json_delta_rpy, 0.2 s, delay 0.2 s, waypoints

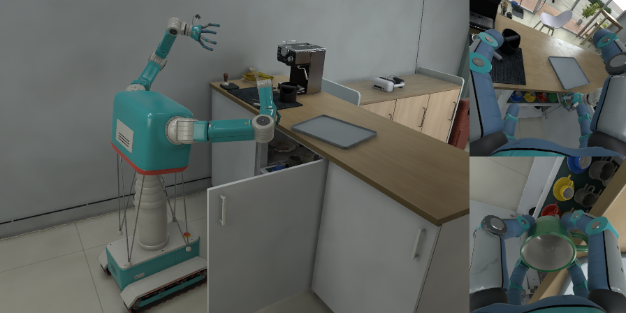R 565 -238 878, 29 6 -95, 86 -45 23, 44, tips 0 -28 123, 28 0 123, 0 30 123, -29 0 122. L 488 164 1247, 84 -48 -25, 10 -31 95, 120, tips 0 67 123, 66 0 123, 0 -66 123, -67 0 123. Base. Camera -719 -1698 1618, 53 73 -43, 81 -58 3

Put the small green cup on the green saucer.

{"right": {"position": {"x": 15.8, "y": 40.6, "z": -51.5}, "rotation": {"roll": -7.7, "pitch": 1.8, "yaw": 25.9}, "grip": 0.24, "thumb": {"thumb_x": 0.0, "thumb_y": 13.3, "thumb_z": -5.3}, "index": {"index_x": -20.1, "index_y": 0.0, "index_z": -7.3}, "middle": {"middle_x": 1.0, "middle_y": -20.0, "middle_z": -8.0}, "ring": {"ring_x": 18.4, "ring_y": 0.0, "ring_z": -7.1}}, "left": {"position": {"x": 0.0, "y": 0.4, "z": 0.8}, "rotation": {"roll": 0.1, "pitch": -0.2, "yaw": -0.1}, "grip": 0.94, "thumb": {"thumb_x": 0.0, "thumb_y": -0.1, "thumb_z": 0.0}, "index": {"index_x": 0.3, "index_y": 0.0, "index_z": -0.1}, "middle": {"middle_x": 0.0, "middle_y": -0.3, "middle_z": -0.1}, "ring": {"ring_x": 0.5, "ring_y": 0.0, "ring_z": -0.1}}, "base": {"forward": -0.1, "left": 0.1, "turn_left": -0.1}}
